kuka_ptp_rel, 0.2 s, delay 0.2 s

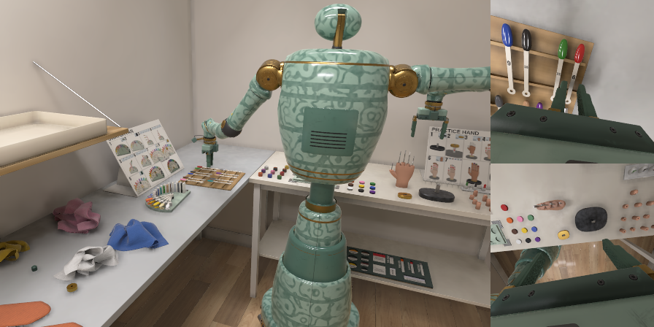R joints 13 95 -23 121 115 -91 57, 319 -439 292, 0 0 -100, 0 -100 0, 110. L joints 16 33 25 56 54 -100 80, 342 604 38, 1 1 -100, 100 -6 1, 20. Torso joints 447. Base. Camera -1342 18 654, 92 21 -32, 23 -97 2

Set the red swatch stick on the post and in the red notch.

R: PTP_REL {A1 -0.02, A2 -0.10, A3 0.08, A4 -0.03, A5 0.01, A6 -0.14, A7 0.07}
L: PTP_REL {A1 0.53, A2 0.07, A3 -0.32, A4 -1.02, A5 -0.33, A6 0.63, A7 -0.42}
L: GRIP(6.2)
